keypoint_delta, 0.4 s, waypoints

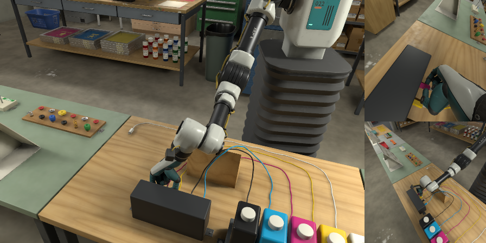R -30 666 570, 17 92 -35, -89 30 35, 0, tips 16 36 104, 18 58 107, 7 45 62, -10 43 56, -22 42 51. Base. Camera 703, 2 56 83, 100 -3 0

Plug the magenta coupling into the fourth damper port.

R499497494496501500504498496t505519489i504479487m500500500r500500500l500500500 B500500500
